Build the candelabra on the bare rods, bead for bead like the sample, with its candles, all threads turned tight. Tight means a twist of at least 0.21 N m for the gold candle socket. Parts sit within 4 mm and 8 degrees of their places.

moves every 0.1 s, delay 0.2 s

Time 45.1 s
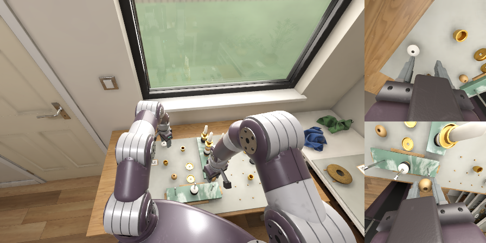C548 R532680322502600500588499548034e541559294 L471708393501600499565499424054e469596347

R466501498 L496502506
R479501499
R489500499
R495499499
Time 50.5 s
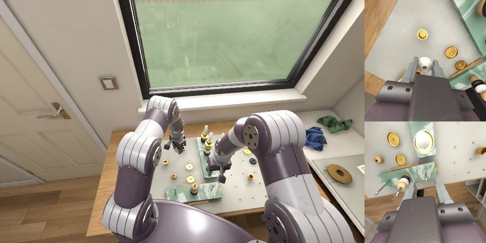C548 R542681330499600499600501505049e546562298 L494700373500600501565501424038e484583338

R546520520501515499500 L526480456
R546521521501515499500 L524481455
R545522521501515499500 L523482454
R544522520501515499500 L521481453
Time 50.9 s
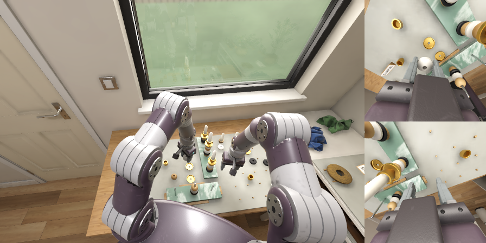C548 R562690339499600499598501482056e559571306 L506692354500600501565501424038e492572326

R544522520500516499500 L519481453
R545522521500516499500 L517483454
R544522521501516499500 L512487463
R542522520501515499500 L507491474
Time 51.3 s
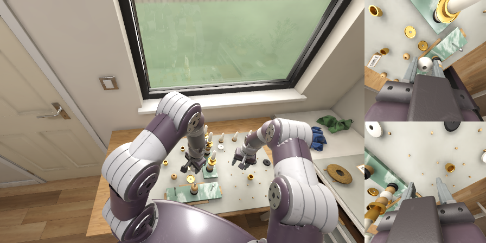C548 R581700348499600499592500460056e571584311 L516684334500600501565501424038e497563312

R533518516501513499500 L503495485
R524513511501510499500 L501497492
R512506506501506499500 L500498496
R503501502
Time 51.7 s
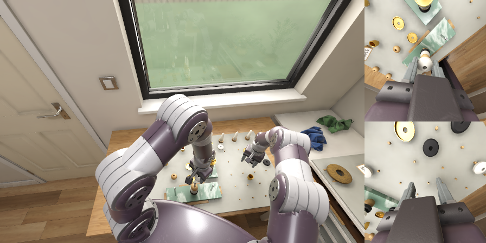C548 R598708357499600499581500441056e581599314 L520680323500600500565500424038e498559304

hold
hold
hold
hold
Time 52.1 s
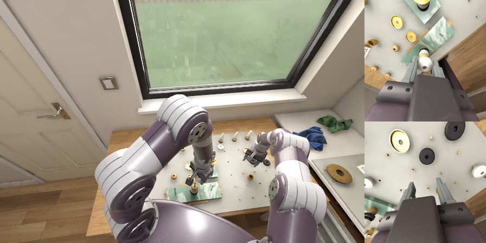C548 R602710358500600500578500437056e583602314 L520679322501600500565499424038e499558304

hold
hold
hold
R498499500 L498500499
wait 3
L492500494
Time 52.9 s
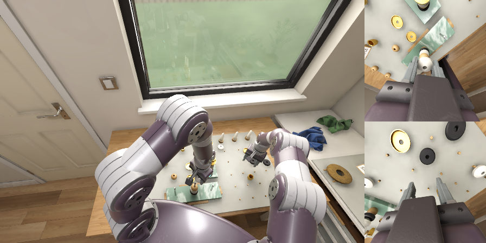C548 R601710359500600500578500437056e583602314 L520680322500600500565499424038e498558304

L486501488
L487502489
L492504494500500501500
L496507497
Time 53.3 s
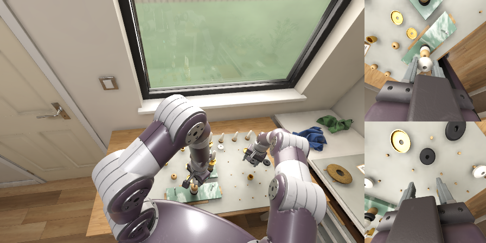C548 R601710359500600500578500437056e583602314 L516680319501600500565500424038e497558303

L499510499
L500516499
L499521499
L498520500
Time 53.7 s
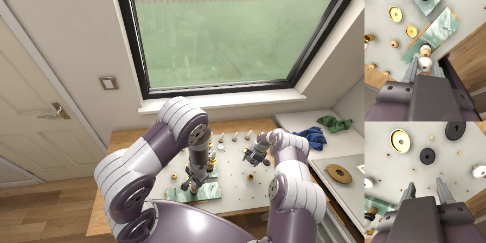C548 R601710359500600500578500437056e583602315 L515684318500600500565500424038e499560304

L498515499
L498508499
hold
hold
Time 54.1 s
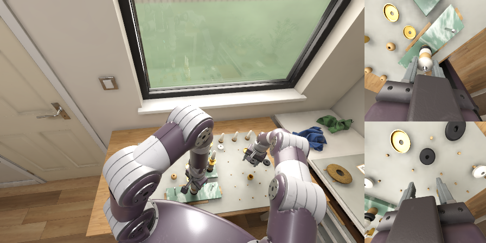C548 R601710359500600500578500437056e582602314 L515692318500600500565500424038e503567308

L498499499500500500516
hold
hold
hold
L500498499
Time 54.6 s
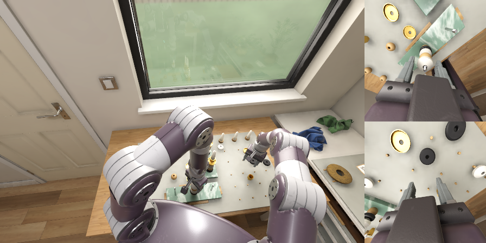C548 R601710359500600500578500437056e583602314 L515692318500600500565500424054e503567308

L500489499500503500500
L499480500500508500500
L500480501500521499500
L502484501500533499500
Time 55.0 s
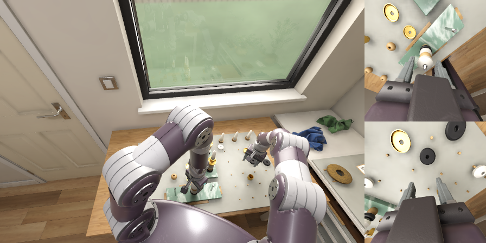C548 R601710359500600500578500437056e583602314 L515690318500600500564500423054e502565307

L504487502500539500500
L506489504500540500500
L507491506500539500500
L508492507500539500500
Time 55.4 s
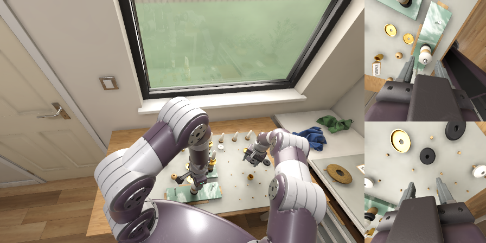C548 R601710359500600500578500437056e583602315 L516683319500600500525500403054e499560304

L509495508500540500500
L509498508500540500500
L509500508500540500500
L509501509500540499511
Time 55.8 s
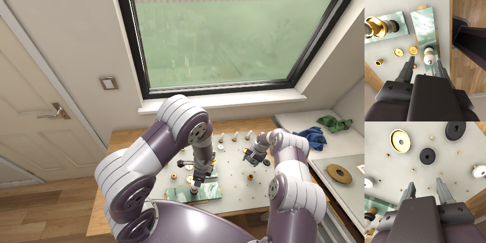C548 R601710359500600500578500437056e583602314 L520680322500600500465500406054e499558304

L508503509500539499500
L508504509500539500500
L508506508500540500500
L508506508500539499500
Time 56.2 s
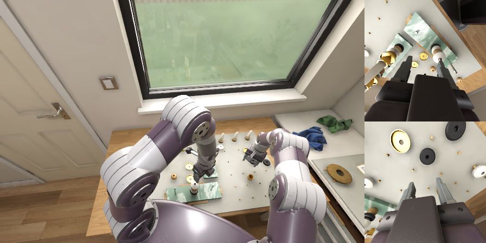C548 R601710359500600500578500437056e583602314 L524681326500600500418500443065e501561306

L507506508500539499500
L506507507500538499500
L504506505500531499500
L502504503500522500500
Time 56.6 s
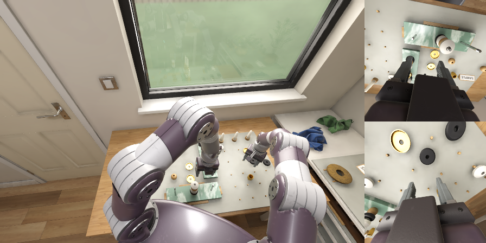C548 R601710359500600500578500437056e583602314 L528684330500600500400500500065e504564309

L500502501501512500500
hold
hold
B500500501
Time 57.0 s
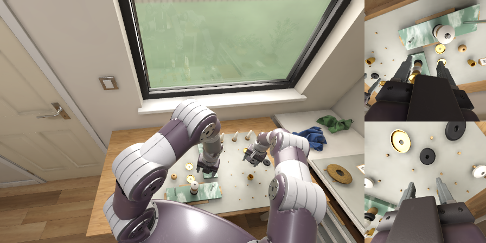C548 R601710358500600500578500437056e583602314 L529686332499600500406499535065e505567310

B501497508
B502492522
B504487538
B506482551
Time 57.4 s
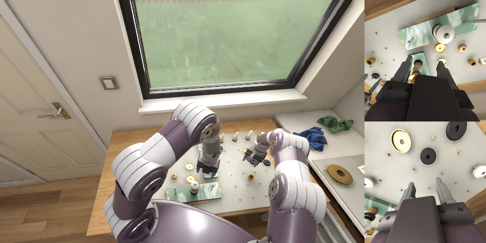C548 R602710359500600500578500437056e583602314 L529686332500600500406500535065e506567310

B507479561
B507477567
B508476569
B508477567
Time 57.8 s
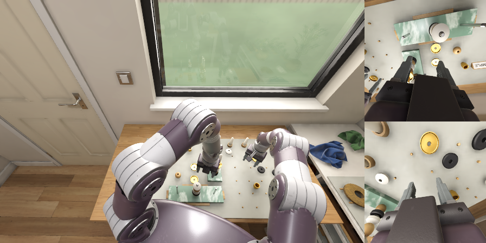C548 R601710359500600500578500437056e583602315 L529686332500600500406500535065e505567311

B507479562
L499499500 B506483552
R498498499 B505487539
B503491524
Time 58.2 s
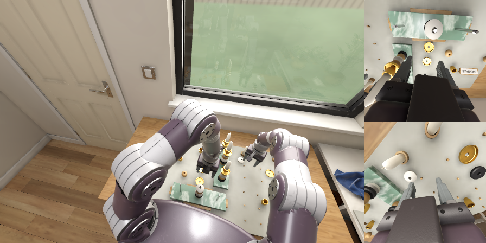C548 R601710359500600500578500437056e582602314 L529686332500600500406500535065e505567310

B500496510
hold
hold
hold
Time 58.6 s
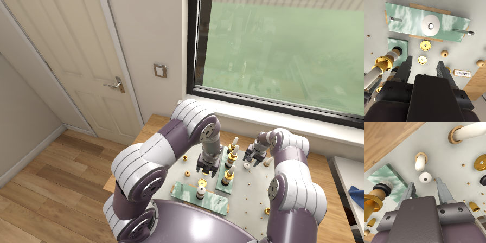C548 R601710358500600500578500437056e582602314 L529686332500600500406500535065e505566310

hold
hold
hold
hold
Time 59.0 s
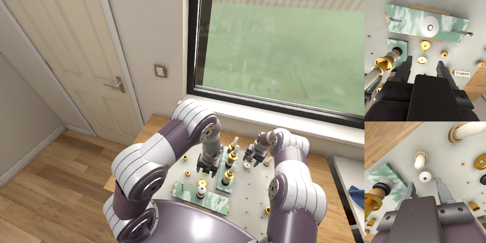C548 R601710359500600500578500437056e583602314 L529686332500600500406500535065e505567310

L499501499
L499513499
R498499500 L499527500
L499539500500500499500
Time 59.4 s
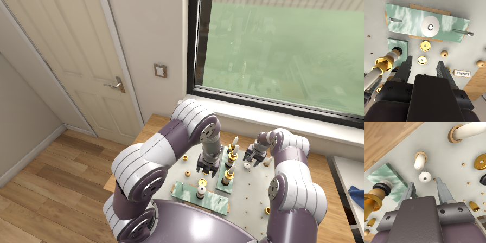C548 R601710359500600500578500437056e583602314 L529686332500600500406500535065e505567311

L499546500
L499541499
L499530499
L499515499
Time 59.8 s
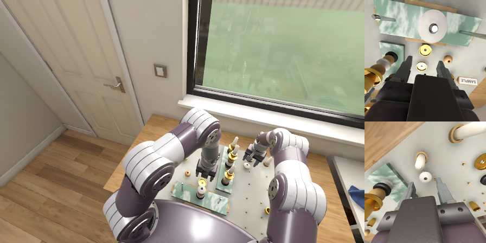C548 R601710359500600500578500437056e582602314 L529702332500600500406500535065e511580316

hold
R499499499
hold
L499499500500500500500
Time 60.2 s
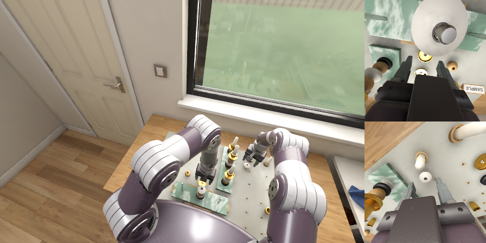C548 R601710359500600500578500437056e582602314 L529711332500600500406500535065e513587318

hold
hold
hold
L499509500
L500520500
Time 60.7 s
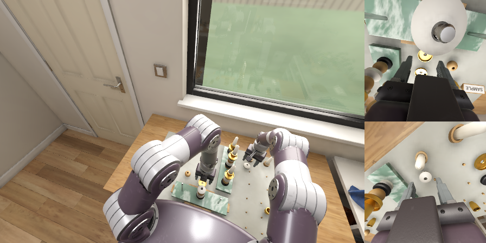C548 R601710359500600500578500437056e582602314 L529711332500600500406500535065e513587318

L499524500
L499522500
L499517499
L499511499
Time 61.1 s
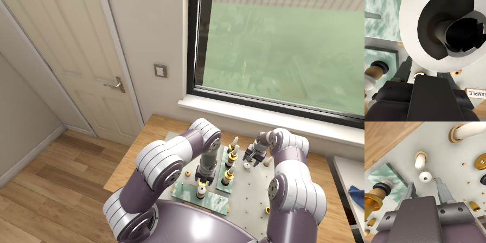C548 R601710359500600500578500437056e582602314 L529718332500600500406500535065e515594319

L499505499
hold
hold
L499499499500500500460
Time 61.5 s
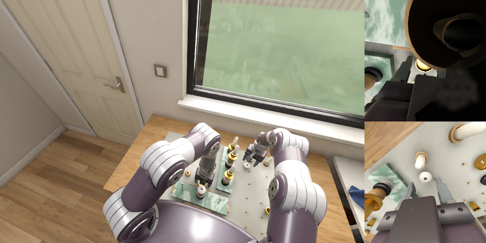C548 R601710359500600500578500437056e582602314 L529724332500600500406500535065e515599320

L499499500500500500460
L499499500500500500460
L499500499500500500490
L499497499500500500490
L499485499500498500490
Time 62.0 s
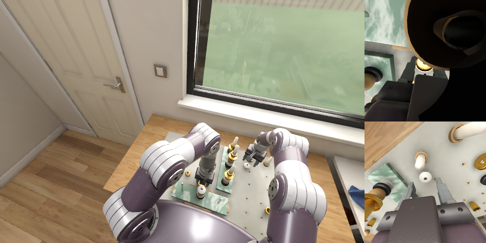C548 R601710359500600500578500437056e582602314 L529724333500600500406500535046e515599320

L500470499500496500500
L499456498500492500500
L498447496500488500500
L498444493500486500500
